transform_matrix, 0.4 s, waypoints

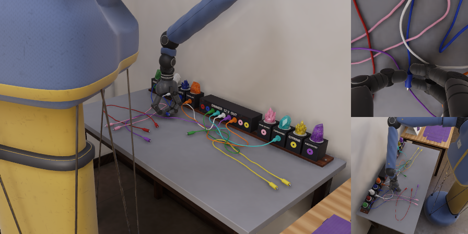R 679 -80 18, 0 0 -100, 74 -67 0, 5, tips 0 -16 158, 15 10 160, -15 14 160. Base. Camera -837 -650 723, 86 30 -41, 34 -94 2
matrix: 0.669 0.744 0.004 0.679 0.744 -0.669 0.003 -0.080 0.005 0.000 -1.000 0.018; gripper: 0.005; thumb: 0.000 -0.016 0.158; index: 0.015 0.010 0.160; middle: -0.015 0.014 0.160
base: 0.000 0.000 0.000

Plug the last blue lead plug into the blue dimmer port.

matrix: 0.919 0.393 -0.011 0.681 0.393 -0.918 0.040 -0.085 0.005 -0.041 -0.999 0.063; gripper: 0.000; thumb: 0.000 -0.010 0.155; index: 0.015 0.004 0.157; middle: -0.015 0.010 0.158
